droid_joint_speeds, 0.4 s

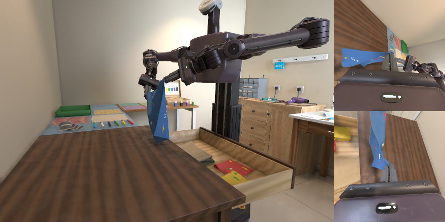R joints 96 67 -108 131 -33 -15 -116, 464 -85 363, 48 54 -69, 88 -28 38, 2. L joints 106 85 -117 128 -15 13 138, 484 133 447, 48 -79 -39, -25 -55 80, 2. Torso joints 745. Base. Camera 954 801 451, -57 -81 -17, -82 58 0

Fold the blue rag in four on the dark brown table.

[0.17, -0.04, 0.07, -0.03, -0.34, 0.19, 0.05, 1.00, -0.16, 0.04, -0.06, 0.00, 0.20, 0.04, 0.43, 1.00, 0.000, 0.000, 0.000, 0.000]
